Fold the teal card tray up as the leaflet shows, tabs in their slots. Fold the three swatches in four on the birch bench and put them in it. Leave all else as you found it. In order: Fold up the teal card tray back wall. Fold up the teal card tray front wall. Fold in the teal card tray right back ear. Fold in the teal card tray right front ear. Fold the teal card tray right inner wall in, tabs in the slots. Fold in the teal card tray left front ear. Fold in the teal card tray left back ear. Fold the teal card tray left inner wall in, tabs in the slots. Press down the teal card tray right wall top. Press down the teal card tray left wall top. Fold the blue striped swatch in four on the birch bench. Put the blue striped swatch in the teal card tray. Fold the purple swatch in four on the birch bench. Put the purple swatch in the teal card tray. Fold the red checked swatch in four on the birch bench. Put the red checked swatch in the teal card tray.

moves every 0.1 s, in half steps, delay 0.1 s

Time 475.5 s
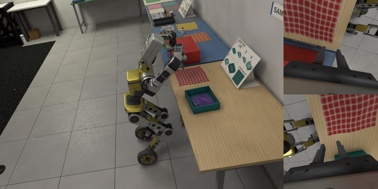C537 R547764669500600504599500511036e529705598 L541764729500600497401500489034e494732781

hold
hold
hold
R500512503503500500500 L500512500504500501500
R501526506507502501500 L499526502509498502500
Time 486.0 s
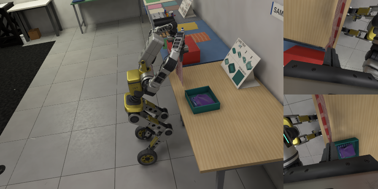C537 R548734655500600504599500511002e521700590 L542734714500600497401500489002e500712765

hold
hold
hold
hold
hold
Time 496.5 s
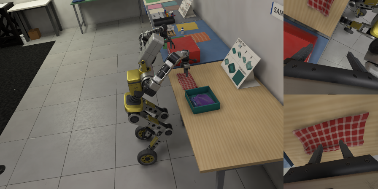C537 R561788686500600500510500401052e531710625 L522747742500600500405500469110e473726782

hold
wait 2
R501520496e512510494
R503540492e523522490
R504550495e521524496
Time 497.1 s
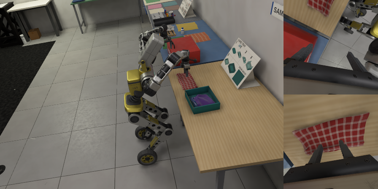C537 R562791685500600500511500401052e534712624 L522747742500600500405500469110e473726782

R502550501e515520504
R499544502e512518507
R500536500e514520501
R500526500e514518496
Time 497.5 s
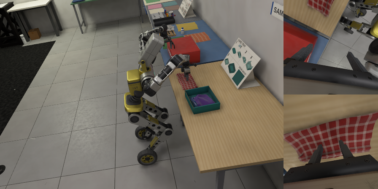C537 R562801685500600500511500401052e537717625 L522747742500600500405500469110e473726782

R500516500e512514494
R500508500
R500504500
hold
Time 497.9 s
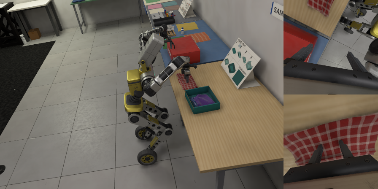C537 R562804685500600500511500401052e539719624 L522747741500600500405500469110e473726782

R500504500500500500495
hold
hold
hold
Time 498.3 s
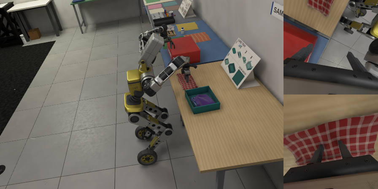C537 R562804685500600500511500401047e539719624 L522747742500600500405500469110e473726782

R498504499500500500495
hold
hold
R500504500500500500495
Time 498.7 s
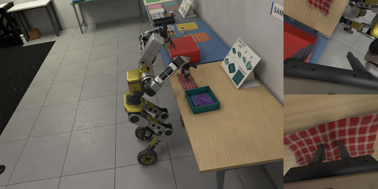C537 R562804685500600500511500401042e538719624 L522747742500600500405500469110e473726782

hold
R500504500500500500495
hold
R500504500500500500495
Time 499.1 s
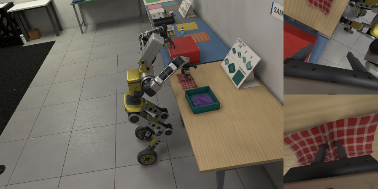C537 R562804685500600500511500401033e538719624 L522747742500600500405500469110e473726782

hold
R500504500500500500494
hold
R500504500499500502495
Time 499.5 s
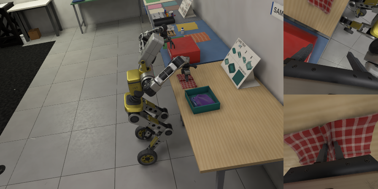C537 R562804685500600500511500401022e538718624 L522747742500600500405500469110e473726782

hold
hold
hold
R500504500500500500495
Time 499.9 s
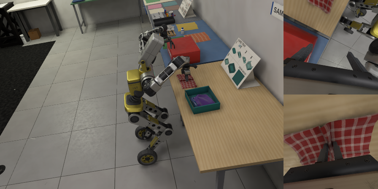C537 R562804685500600500510500401017e539719624 L522747742500600500405500469110e473726782

hold
hold
hold
R498504499500500500494
R498504499500500500494
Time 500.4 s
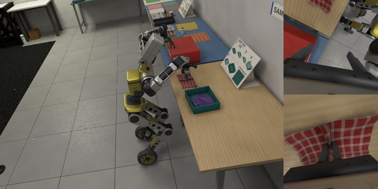C537 R562804685500600500510500401004e539719624 L522747742500600500405500469110e473726782

R498504499500498500495
hold
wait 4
R500498500
R500490500
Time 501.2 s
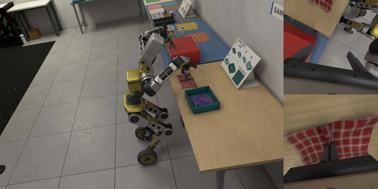C537 R562804685500600500511500401003e538719624 L522747742500600500405500469110e473726782

R500478500
R499470502
R499462504
R501460506
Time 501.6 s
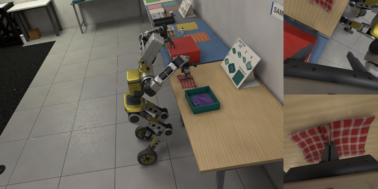C537 R562799685500600500511500401003e537716623 L522747742500600500405500469110e473726782

R499474504
hold
R500500500
hold
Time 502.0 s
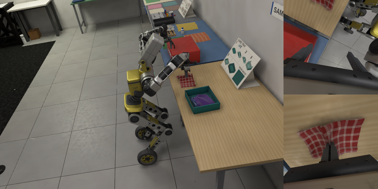C537 R562794686500600500511500401003e536715623 L522747742500600500405500469110e473726782

R500498500
R500488503
R499476507
R498464512
R499454517
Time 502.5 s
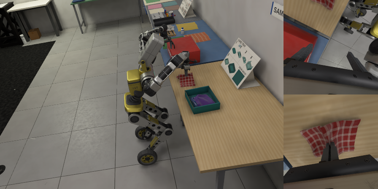C537 R562789687500600500511500401003e535714623 L522747742500600500405500469110e473726782

R497450523
R496450527
R496450530
R497454533
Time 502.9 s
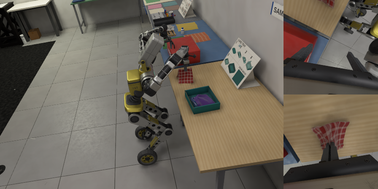C537 R561778693500600500511500401003e533713628 L522747742500600500405500469110e473726782

R498462529
R498470524
R499482517
R500492510
